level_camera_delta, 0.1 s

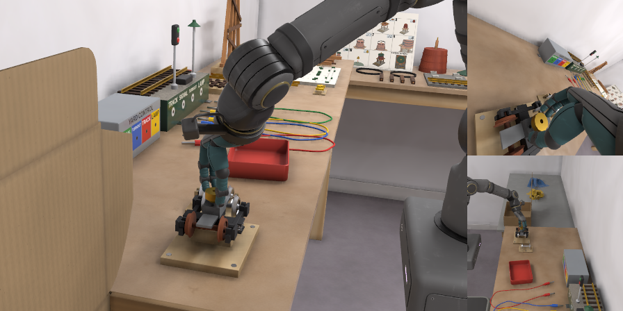R -12 315 727, 0 100 0, -32 0 95, 38, tips 12 14 104, 18 65 106, 3 64 105. Base. Camera 404, 2 34 94, 100 -5 0

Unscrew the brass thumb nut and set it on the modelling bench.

R500500499501566500501t500500500i500501500m500500500 B500500500
